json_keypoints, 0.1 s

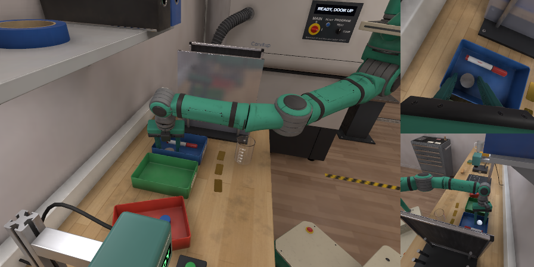R 409 686 20, 30 -17 -94, -50 -87 0, 61. Camera -270 986 588, 70 -46 -55, -53 -85 4
{"arm": {"points": [373.2, 707.5, 132.2, 428.9, 721.6, 19.4, 388.6, 651.3, 19.8]}}

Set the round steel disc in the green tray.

{"arm": {"points": [373.2, 707.5, 133.1, 418.9, 704.4, 20.2, 398.5, 668.8, 20.4]}}
